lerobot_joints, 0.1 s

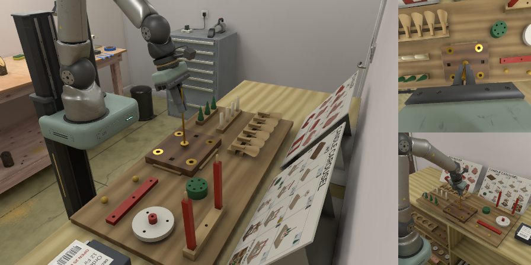R joints -10 5 -15 125 8 33 -9, 479 -18 1031, 31 3 -95, -1 -100 -3, 5. Torso joints 517. Base. Camera 903 -687 1381, -42 77 -48, 88 48 -1
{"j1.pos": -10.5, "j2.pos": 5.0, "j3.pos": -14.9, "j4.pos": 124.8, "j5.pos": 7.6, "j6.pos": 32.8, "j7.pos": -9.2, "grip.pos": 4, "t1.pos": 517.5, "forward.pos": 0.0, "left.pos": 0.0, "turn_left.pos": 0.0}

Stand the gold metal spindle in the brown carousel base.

{"j1.pos": -10.5, "j2.pos": 5.0, "j3.pos": -14.9, "j4.pos": 124.7, "j5.pos": 7.6, "j6.pos": 32.8, "j7.pos": -9.2, "grip.pos": 27, "t1.pos": 517.4, "forward.pos": 0.0, "left.pos": 0.2, "turn_left.pos": 0.0}
